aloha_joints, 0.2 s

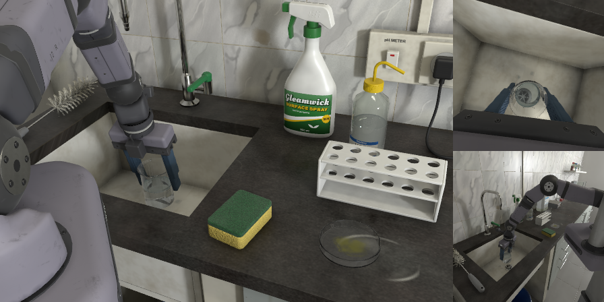R joints -69 67 78 -11 22 27, 279 508 748, 15 19 -97, 78 -62 0, 73. Torso joints 844. Camera 172 -354 1346, 26 81 -53, 94 -34 -6
[-1.201, 1.175, 1.357, -0.200, 0.384, 0.479, 0.57, 0.844]

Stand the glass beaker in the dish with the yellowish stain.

[-1.179, 1.053, 1.493, -0.235, 0.376, 0.558, 0.49, 0.845]
